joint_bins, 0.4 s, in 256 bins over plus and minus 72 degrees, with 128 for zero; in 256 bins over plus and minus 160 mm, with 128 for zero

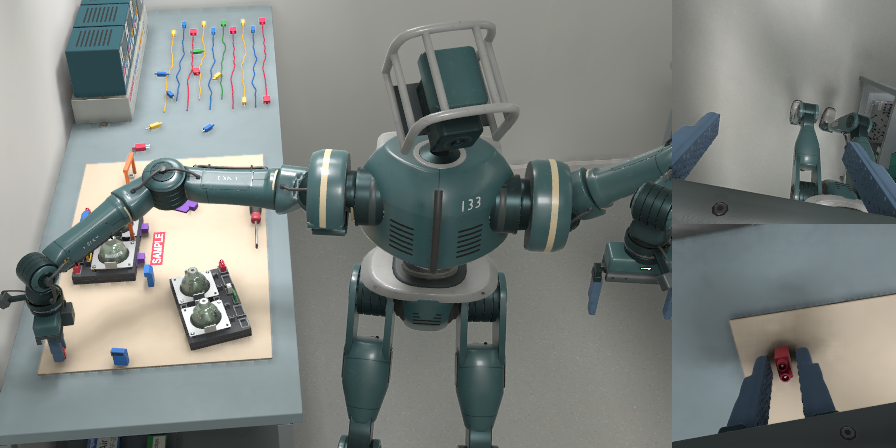R joints 46 94 -64 55 -77 77 36, 266 -742 27, 0 0 -100, -97 -25 0, 23. L joints -13 128 36 104 131 -97 33, 365 316 323, 0 0 -100, 0 -100 0, 110. Torso joints 366. Base. Camera 1482 -54 1339, -79 -8 -61, -10 100 -1

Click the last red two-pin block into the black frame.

128 128 128 128 128 128 128 0 128 128 128 128 128 128 128 255 128 128 128 128
